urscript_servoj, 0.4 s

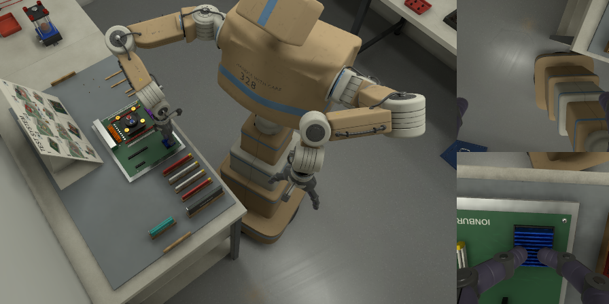R joints 91 47 -117 118 -65 -13 88, 307 -306 64, 1 0 -100, 34 94 1, 9, tips 0 -14 145, 0 12 146. L joints 143 28 -124 105 -73 42 -111, 368 255 360, 0 0 -100, 0 -100 0, 126, tips 0 75 146, 0 -74 147. Torso joints 554. Base. Camera 811 318 1388, -39 -26 -88, -54 84 0
servoj([1.5819, 0.8234, -2.0458, 2.0601, -1.1350, -0.2285, 1.5332]) # right
rq_move(237) # right
set_thumb([0.000, -0.014, 0.145]) # right
set_index([0.000, 0.012, 0.146]) # right
servoj([2.5033, 0.4810, -2.1695, 1.8282, -1.2756, 0.7378, -1.9325]) # left
rq_move(0) # left
set_thumb([0.000, 0.075, 0.146]) # left
set_index([0.000, -0.074, 0.147]) # left
set_torso([0.554])
set_base([0.000, 0.000, 0.0000])

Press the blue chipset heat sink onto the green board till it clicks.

servoj([1.5504, 0.8160, -2.0522, 2.0256, -1.1082, -0.2423, 1.5049]) # right
rq_move(255) # right
set_thumb([0.000, -0.008, 0.143]) # right
set_index([0.000, 0.002, 0.142]) # right
servoj([2.5007, 0.4749, -2.1730, 1.8171, -1.2759, 0.7407, -1.9394]) # left
set_base([0.000, 0.000, 0.0001])
